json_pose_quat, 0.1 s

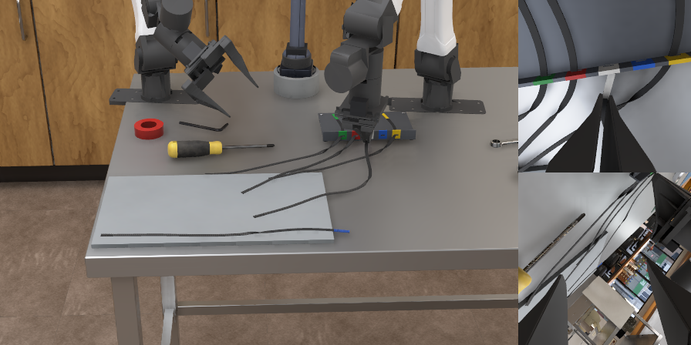R 253 -93 81, 46 75 -47, -42 65 63, 75. L 273 152 19, -1 0 -100, 24 97 0, 6. Camera 1754 105 754, -87 -9 -48, -10 99 -1
{"right": {"position": [0.253, -0.093, 0.081], "rotation": [0.314, -0.096, 0.853, 0.406], "gripper": 0.075}, "left": {"position": [0.273, 0.152, 0.019], "rotation": [0.003, -0.122, -0.993, 0.001], "gripper": 0.006}}

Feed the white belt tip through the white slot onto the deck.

{"left": {"position": [0.272, 0.152, 0.019], "rotation": [0.002, -0.117, -0.993, 0.001], "gripper": 0.004}}
